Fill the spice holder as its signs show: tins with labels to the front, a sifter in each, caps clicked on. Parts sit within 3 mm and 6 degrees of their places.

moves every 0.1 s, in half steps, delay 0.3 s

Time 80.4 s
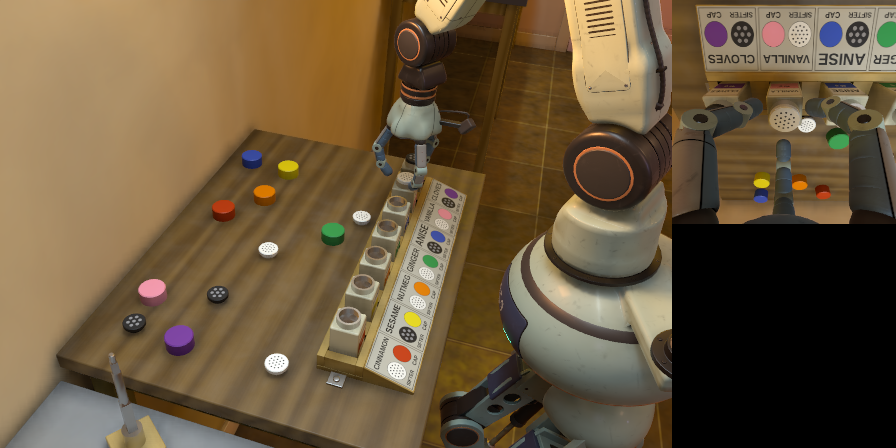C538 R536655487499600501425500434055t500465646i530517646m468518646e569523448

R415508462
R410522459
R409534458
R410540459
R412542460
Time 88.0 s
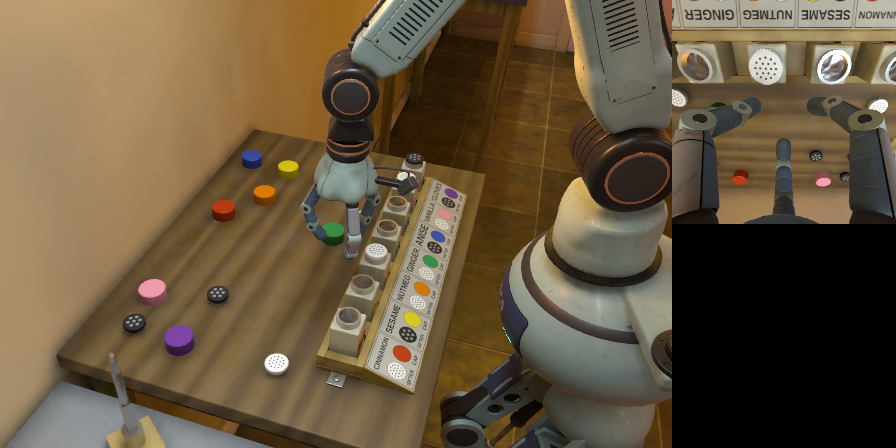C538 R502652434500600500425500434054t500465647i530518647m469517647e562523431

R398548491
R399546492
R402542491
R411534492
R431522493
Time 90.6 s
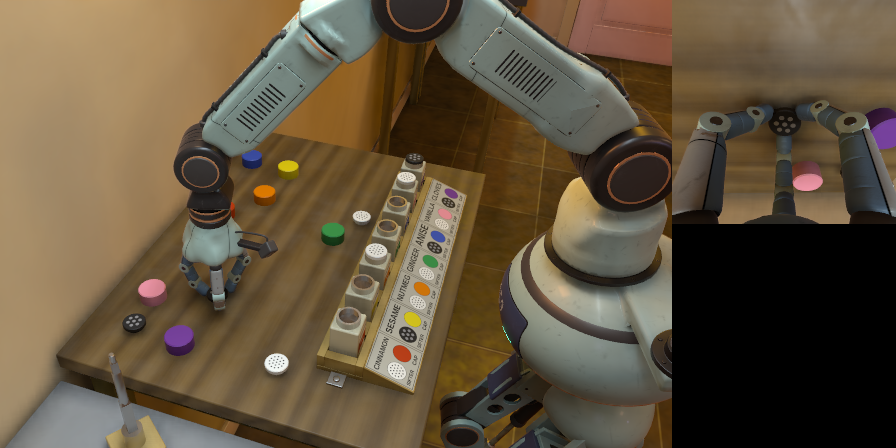C538 R456677430499600500425499434028t500479646i519511646m480511646e522557430

R519478495
R546468491
R573460484
R591456481
R597456480
R600456479
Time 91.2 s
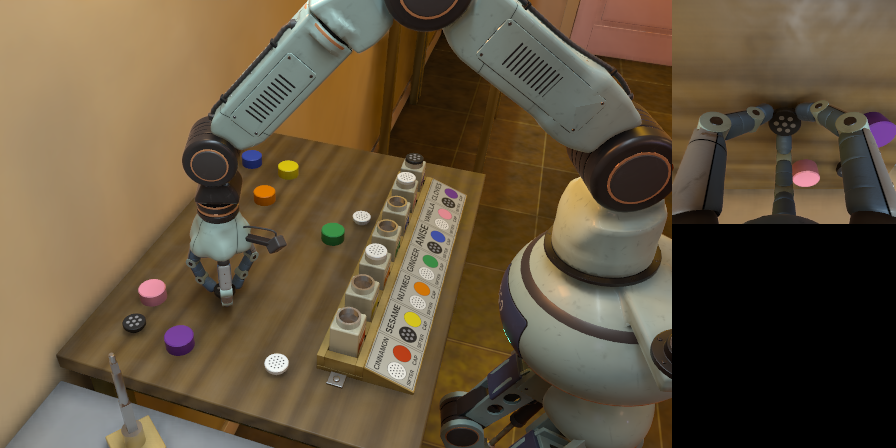C538 R461673428499600500425499434028t500479646i519511646m480511646e526551429

R601454478
R600454479
R597454480
R591458481
R587464481
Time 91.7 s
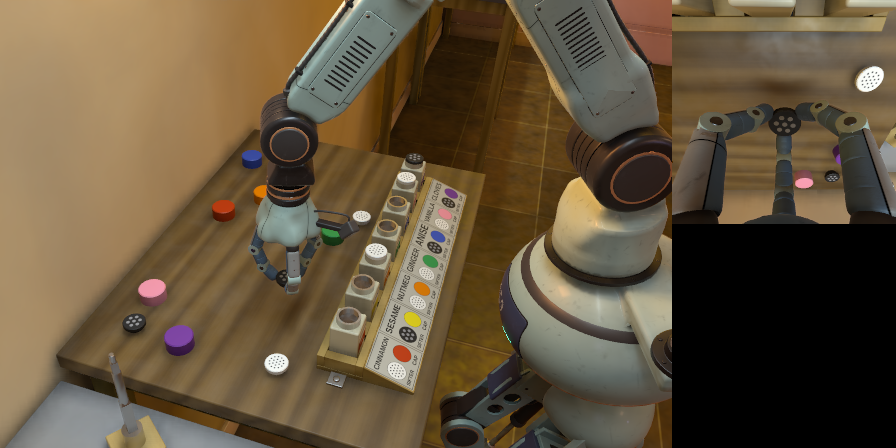C538 R490660422498600500425499434028t500479646i519511646m480511646e550530427

R565480486500500496500
R540492492
R519500495
hold
hold
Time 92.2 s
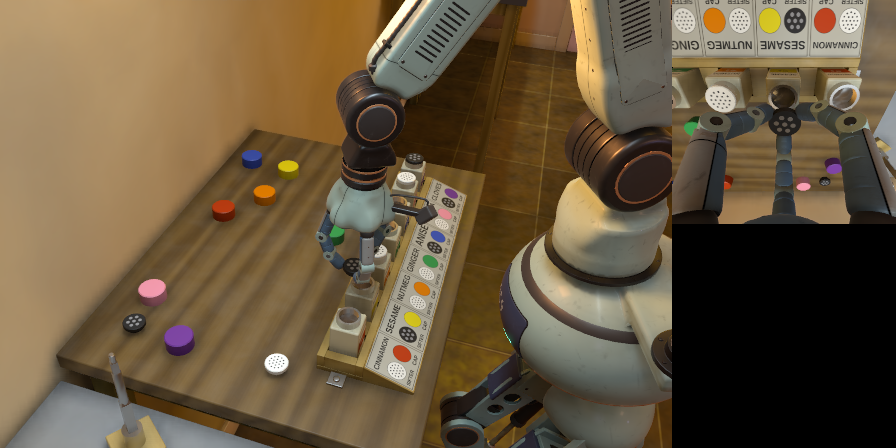C538 R512651418499600500425499434028t500479646i519511646m480511646e567522427

hold
R497512501
R497522501
R500526500
R500524500502500501500
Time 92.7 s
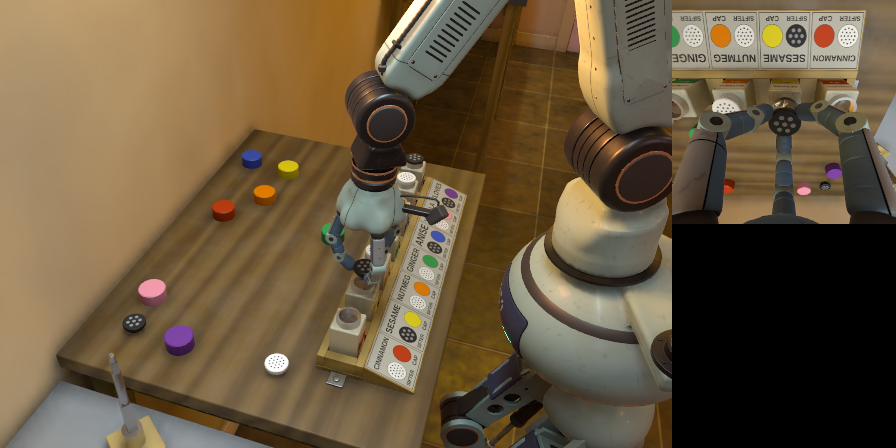C538 R513652417500600500425500434028t500479646i519511646m480511646e566522426

R500522500
R500520500
R500516500
R500516500
hold
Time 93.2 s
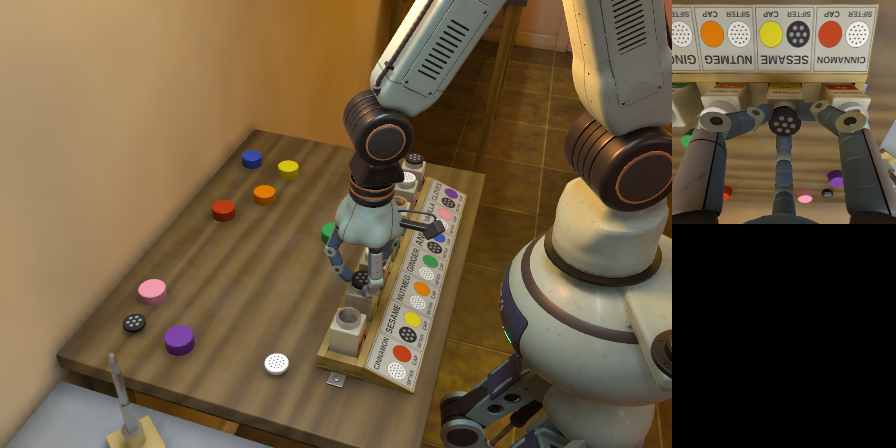C538 R513658417500600501425500434028t500479646i519511646m480511646e562523426

hold
R500508500t500512495i485492493m515492493
R500504500t500504498i495497498m505497498
R500504500t500499500i501500500m499500500
R500500500t500497500i502501500m498501500
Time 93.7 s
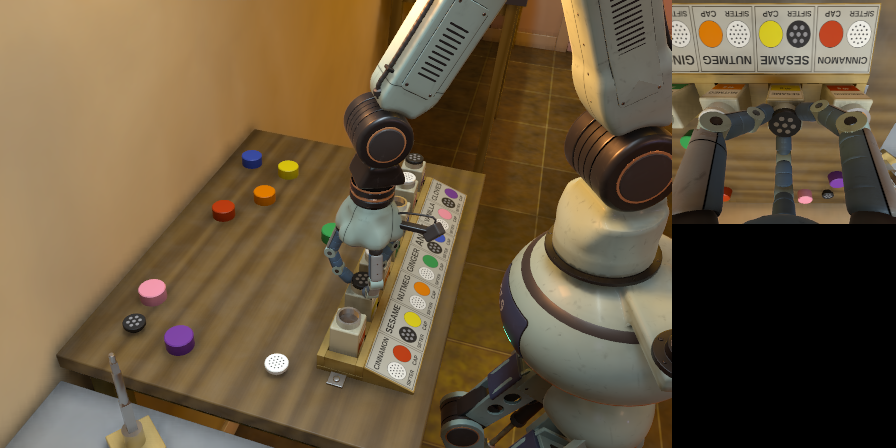C538 R513658418499600501425500434028t500479646i519511646m480511645e561524425

R500488500t500495500i504502500m496502500
R501476498t500486500i511506500m489506500
R509474496t500488500i509506500m491506500
R518482494t500493501i506504501m495503501
R528492489498500499500t500499500
R536498487
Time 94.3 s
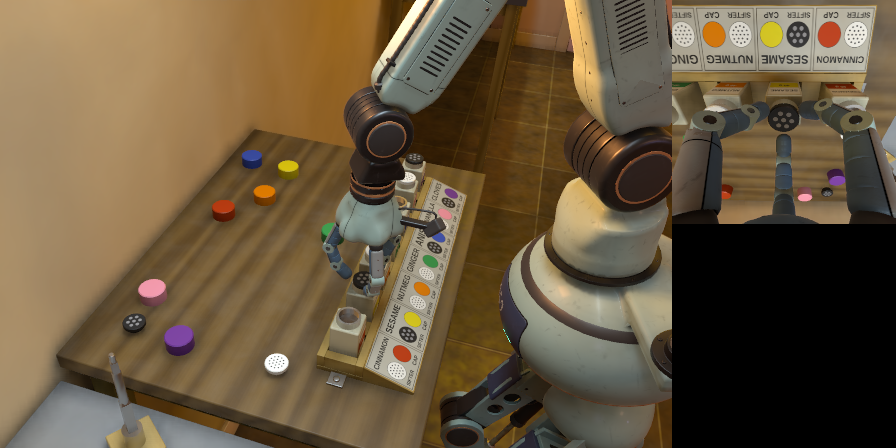C538 R513655417499600501425500434047t500468646i527515646m472516646e565522426

R530506490
R518512494
R507520497
R503524499
R503530499498500499500
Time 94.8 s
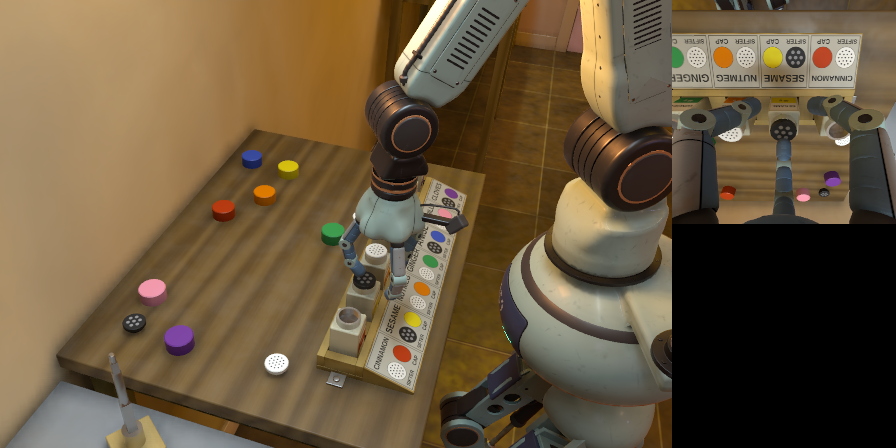C538 R520654415500600500425500434054t500465646i531518647m469517647e570521426

R504534500m499501503
R507532500m498503505
Rm497503507
R508528498m496504508
Rm496504509
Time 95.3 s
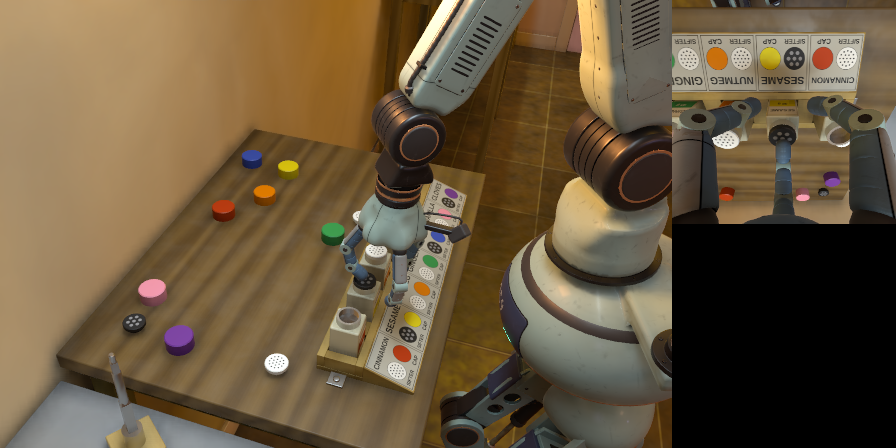C538 R520656415496600500425497434052t500465646i531518647m471515641e568521426

R508524498m495505510
R507506500
R506490499m494506509
R494486494m494506506
R477484488m495505503
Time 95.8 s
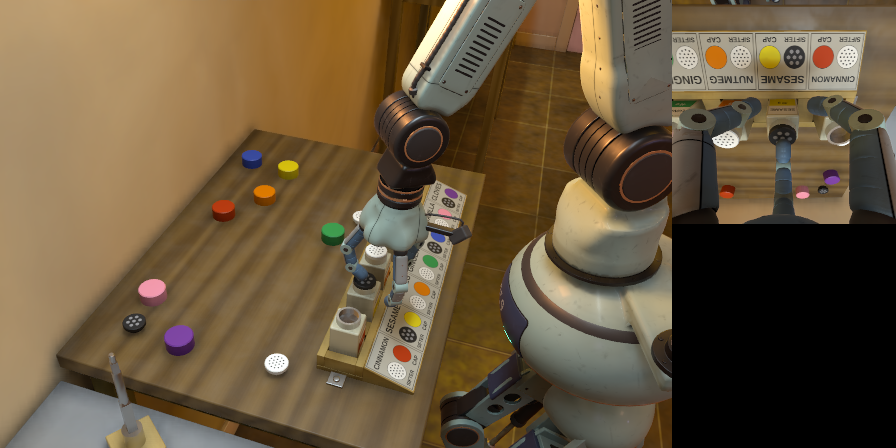C538 R520656415495600500425496434052t500465646i531518647m472515643e569521426

R449484476m500500498
R427488462m503496496
R411502454m503496496
R406516451m502498497
R409534453
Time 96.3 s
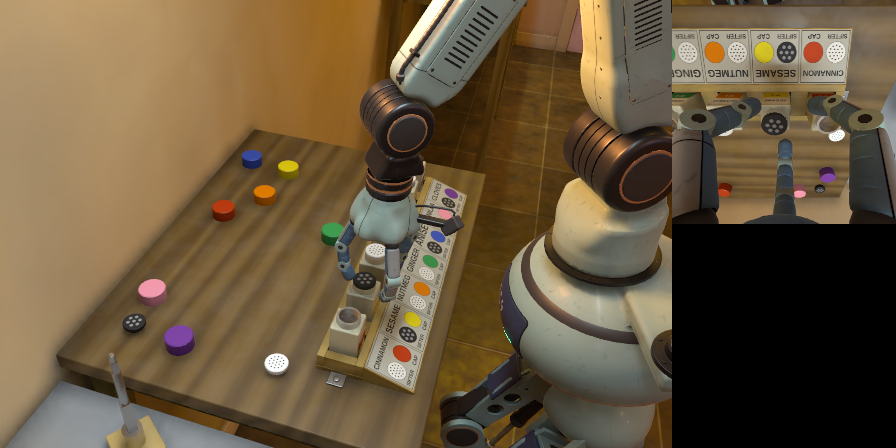C538 R515652412499600500425499434058t500465646i531518647m466522651e569521425

R414550456
R427562462
R442568469
R460554480
R477534488501500503500
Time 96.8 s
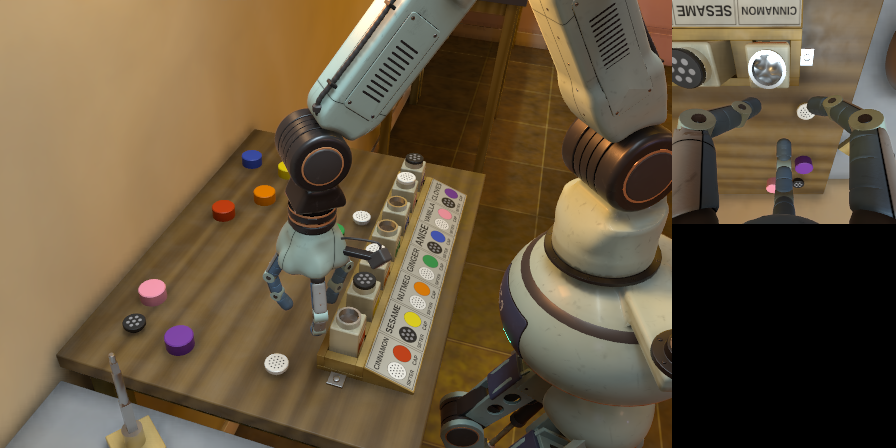C538 R489659398500600500425500434054t500465646i531518647m469518647e544535416

R491516495
R498506499
R499500502
hold
R500502500t500504500i495497500m504497500
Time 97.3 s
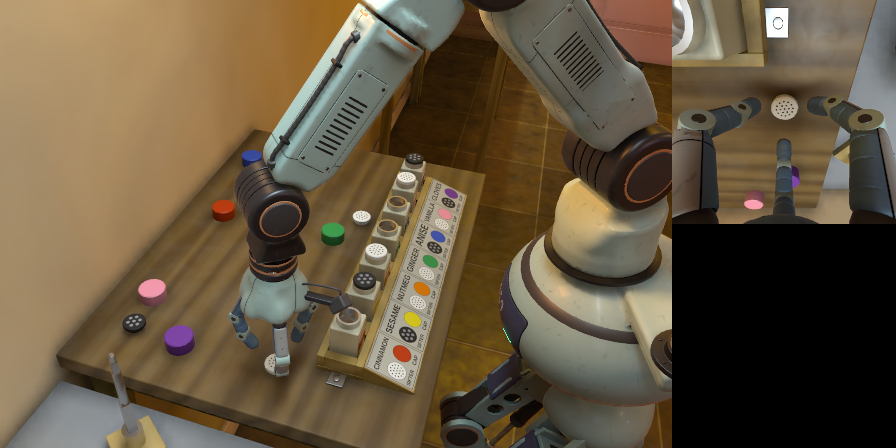C538 R482670394500600500425500434054t500465646i531518647m469518647e536542413

R500514500
R502524501t500504500i495497500m504498500
R502530501t500504500i495497500m505498500
R500528500t500504500i495497500m505498500
R500522500t500504500i495497500m504497500
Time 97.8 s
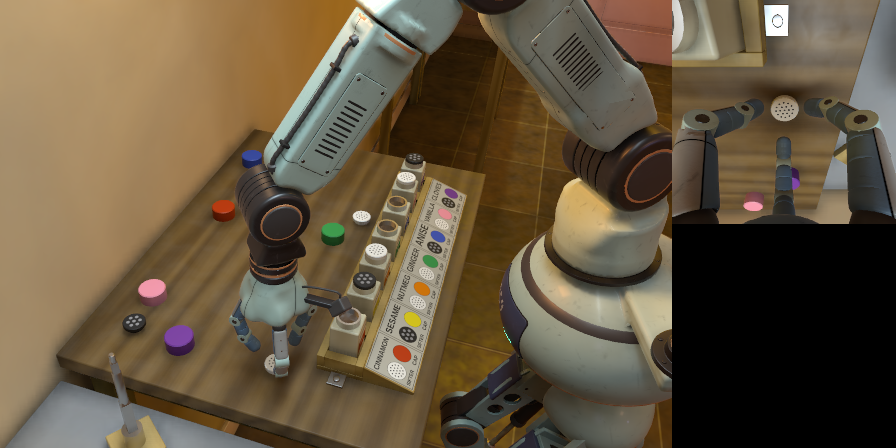C538 R482672394499600500425500434045t500469646i526515647m473515647e535543413

R500514500t500504500i495497500m504497500
Rt500504500i495497500m504497500
R500502500t500504501i495497500m505498500
Rt500501500i498499499m502499499
Rt500506497i490495495m509495495
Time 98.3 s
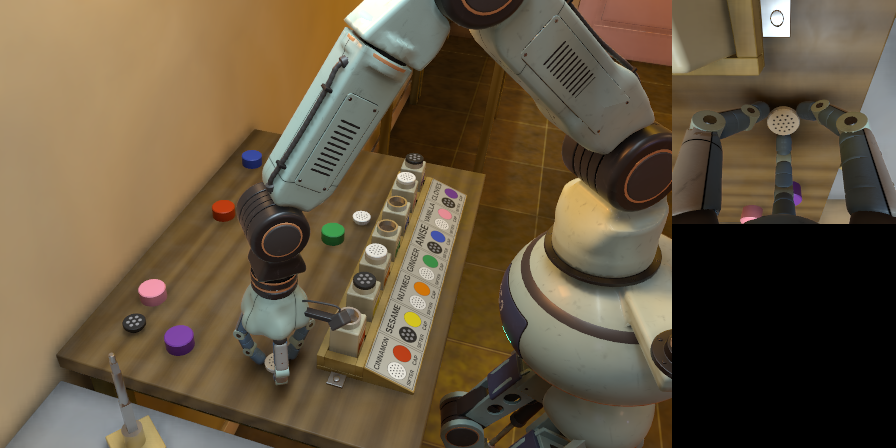C538 R482677394499600500425499434032t500475647i520511647m479512647e532546412

Rt500512494i483491490m517491491
R500502500t500516493i479488488m521489489
Ri480489489
hold
R500498500m519489490
R502486501
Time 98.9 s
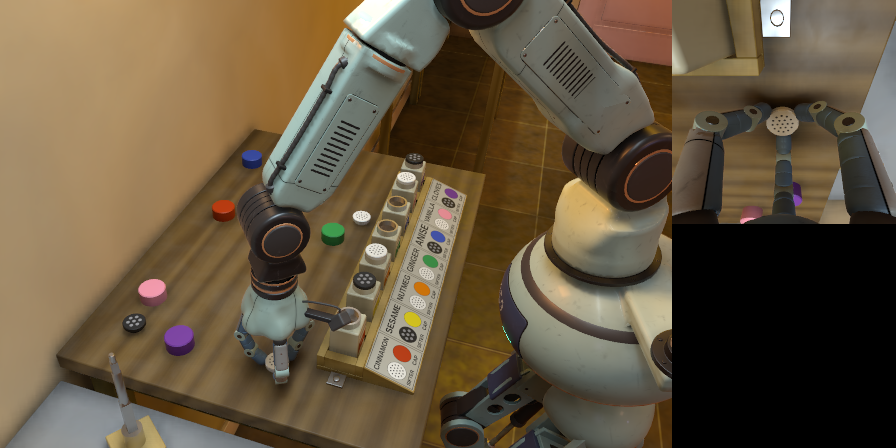C538 R482678394499600500425500434028t500477646i518510646m480511646e532546412

R504468500
R517442503
R531420507
R548412511
R566416515
R581436517
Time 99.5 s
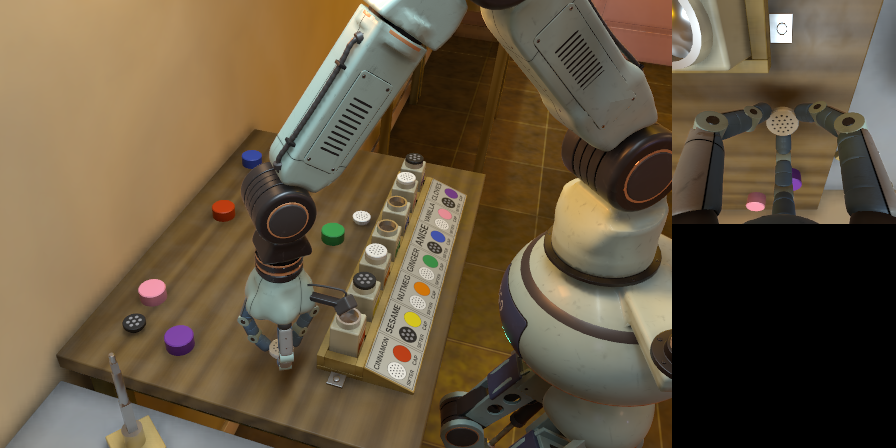C538 R484668395499600500425499434028t500477646i518510646m480511646e537541413

R581460517
R564484514t500515493i481488490
R541500509
R518504504
hold
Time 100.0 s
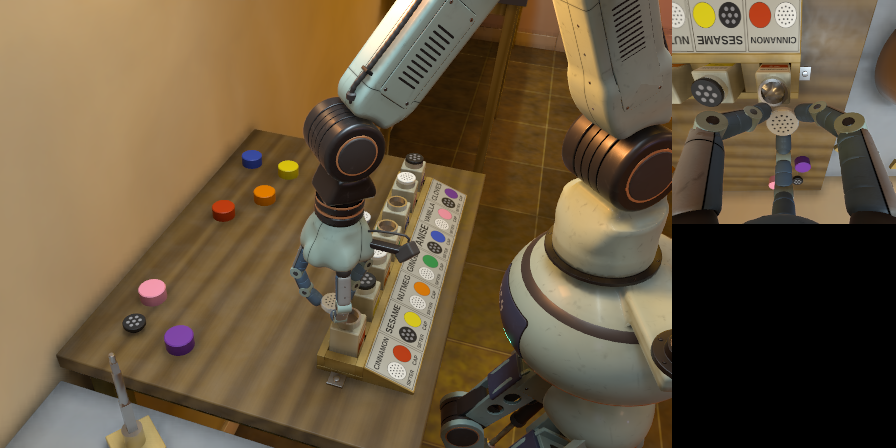C538 R503651399499600500425499434028t500477646i518510646m480511646e558526420

hold
R500512500499500497500
R501524498
R500528500
R500524500
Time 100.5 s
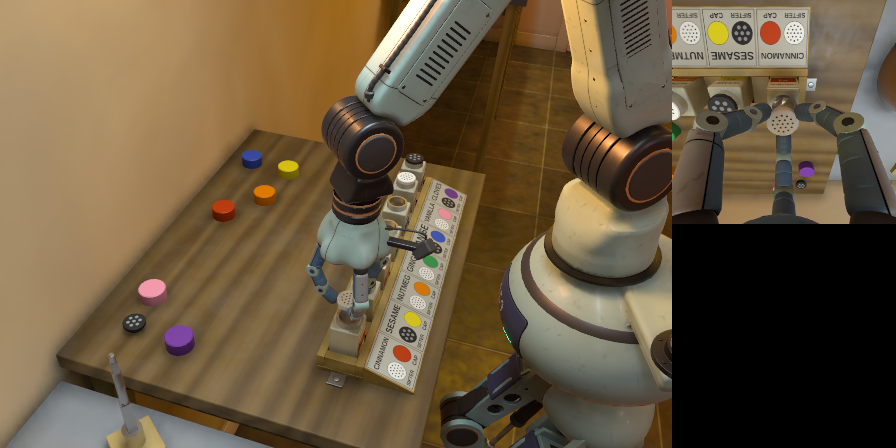C538 R507652400499600500425499434028t500477646i518510646m480511646e561524421

R500522500
R500520500
R500518500
R500516500
Ri480489489m519489490
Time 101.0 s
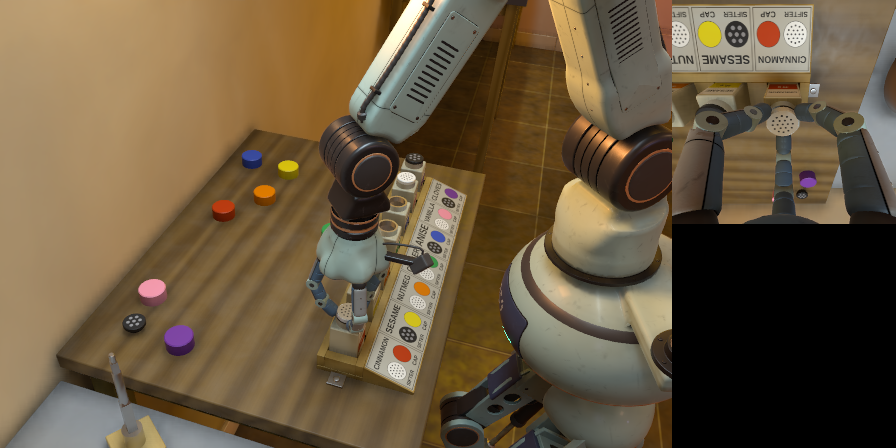C538 R507658400500600500425500434028t500477646i518510646m480511646e557526419

hold
hold
R500510500t500507498i490494496m510494496
R500504500t500501500i500500501m501500500
R500504500t500498500i502501500m499501500
R500500500t500496500i503502500m497502500
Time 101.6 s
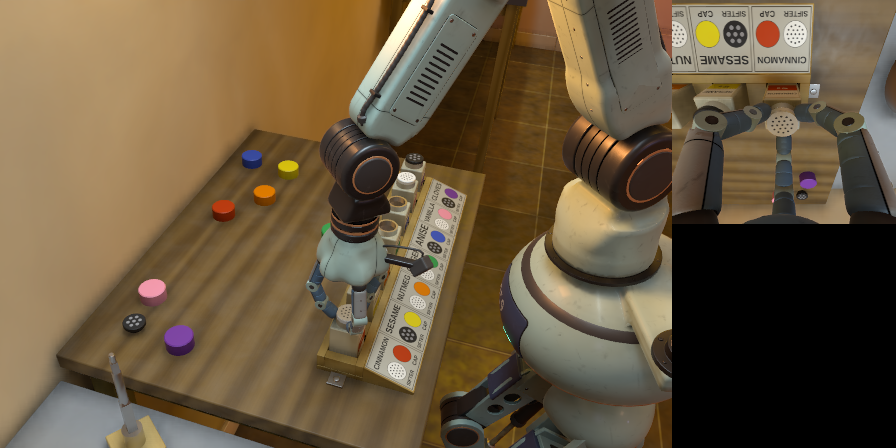C538 R507658400500600500425500434028t500477645i517510646m480511645e556527419

R500488500t500489500i511507500m491505500
R503476499t500488500i513508500m490506500
R511476497t500494500i509505500m493504500
R519482495i503502500m497502500
R529492492t500501501m499500501
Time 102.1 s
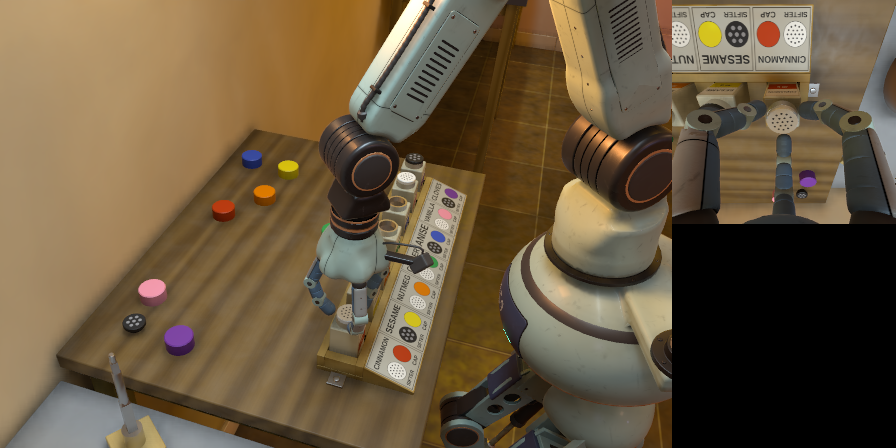C538 R507657400500600500425500434044t500468646i525514646m474515646e557526419

R535498489m500500501
R530506490
R519512495500498500500
R508520498
R503524499
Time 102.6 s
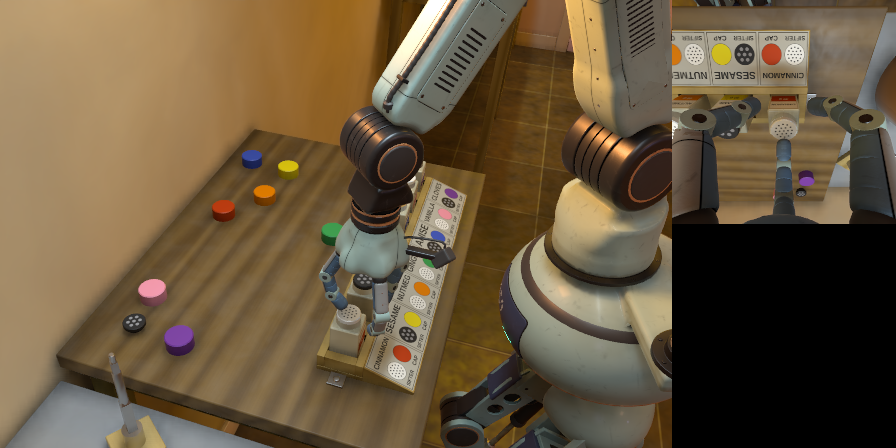C538 R513654398500600500425500434054t500465647i530518646m469518647e563523420

R503530499
R503534499
R506532499m496503505
Rm494505507
Rm492506509
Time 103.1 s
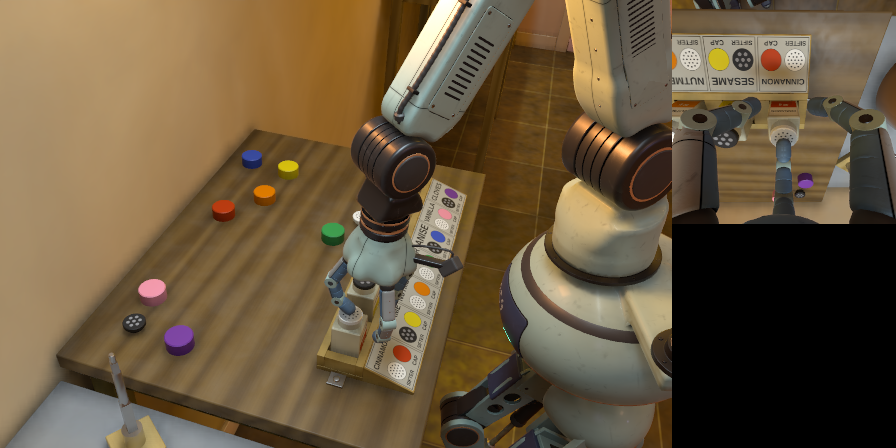C538 R514656397497600500425498434051t500465647i530518646m473515642e563524419

R504526500m489507510
Rm488508511
R504512500m486510511
R506490501m484511511
R497484501m484510509
R482488503m487508504
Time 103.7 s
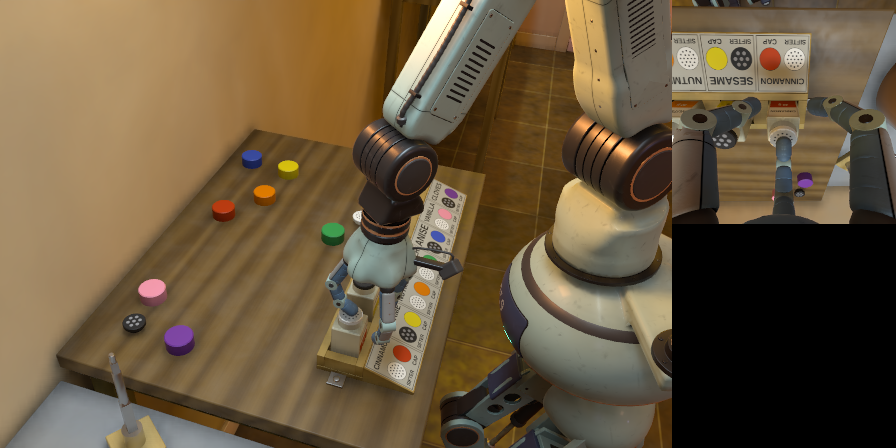C538 R514656397496600500425498434049t500465647i530518646m477513642e563523419

R458490507m496502500
R432490512m506496496
R412494516m508494496
R404502518m507495496
R401510516
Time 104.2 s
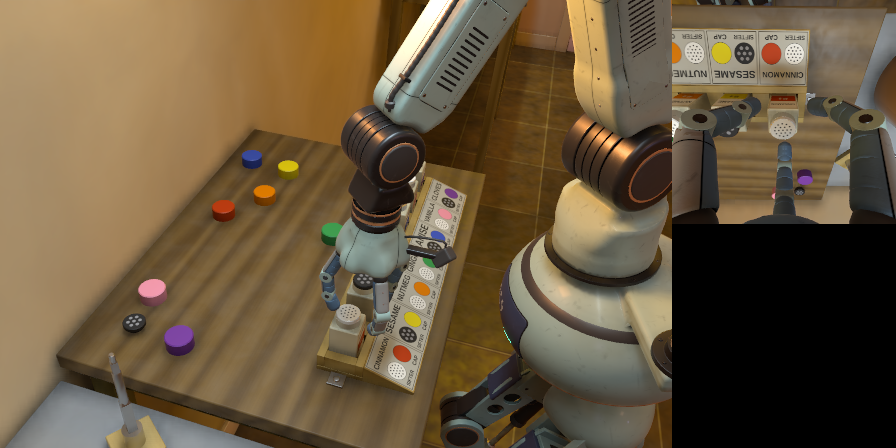C538 R509652398500600500425500433061t500465647i530518646m461523651e561525420

R398516517
R399520520
R401522519501502503500
R402526517
R401528516
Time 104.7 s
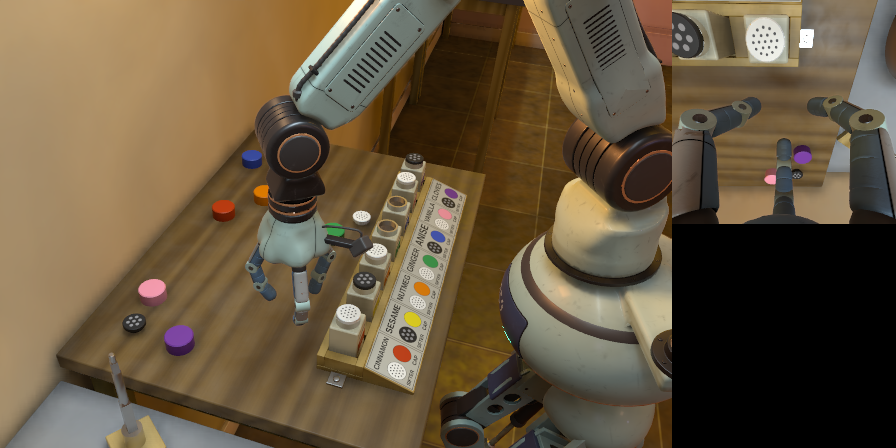C538 R482654403501600500425500433054t500465647i530518646m470517647e543535419

R401530516
R402530517
R404530518
R404530518
R408530516
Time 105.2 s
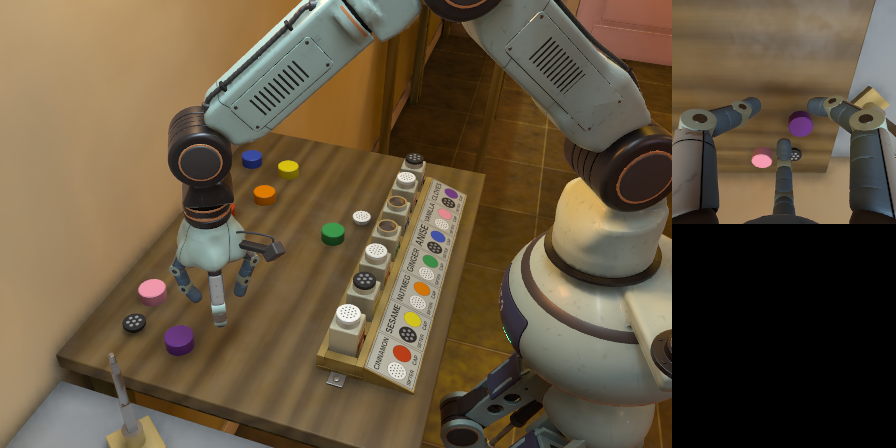C538 R458660408501600500425500434054t500465647i530518646m470517647e528548420

R412526514
R432518512
R455512508
R479504503
hold
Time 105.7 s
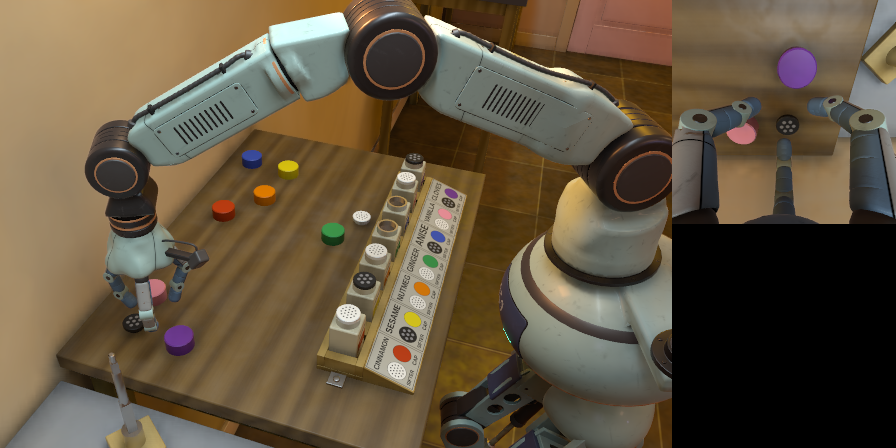C538 R431669412501600500425500434054t500465647i530518646m470517647e511577421

hold
hold
R498512499t500506500i496498500m504498500
R500526500499500502500
R500532500t500506500i496498500m504498500
